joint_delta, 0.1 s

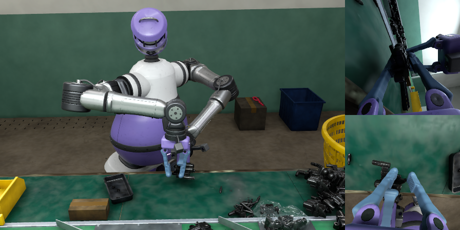R joints 120 51 -120 98 -82 83 96, 517 -341 813, 9 -13 -99, -81 -58 0, 24. L joints 90 -17 -118 76 -21 -48 -142, 508 -300 806, 64 -77 1, 0 1 100, 27. Torso joints 17. Camera 1154 -986 1405, -65 65 -39, 71 70 -2

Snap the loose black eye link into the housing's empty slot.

R503500502501502504500496 L500500500500501499499486
